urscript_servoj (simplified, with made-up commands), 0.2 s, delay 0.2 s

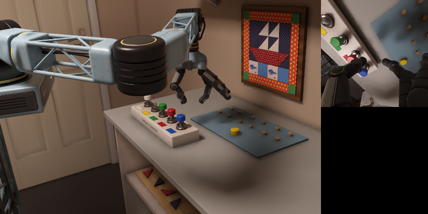R joints 46 94 94 112 -92 95 86, 662 75 131, 0 0 -100, 94 -34 0, 43, tips 0 -34 176, 30 125 157, 0 32 178, -30 125 157. Torso joints 565. Base. Camera 351 -1066 541, 15 93 -35, 98 -19 -8
servoj([0.8017, 1.6466, 1.6328, 1.9589, -1.6137, 1.6578, 1.4971])
rq_move(183)
set_thumb([0.000, -0.034, 0.176])
set_index([0.030, 0.125, 0.157])
set_middle([0.000, 0.032, 0.178])
set_ring([-0.030, 0.125, 0.157])
set_torso([0.565])
set_base([0.000, 0.000, 0.0000])

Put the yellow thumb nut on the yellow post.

servoj([0.8174, 1.6264, 1.6286, 1.8646, -1.6121, 1.6429, 0.8729])
rq_move(181)
set_thumb([0.000, -0.035, 0.175])
set_middle([0.000, 0.033, 0.177])
set_torso([0.561])
set_base([0.000, 0.000, -0.0002])
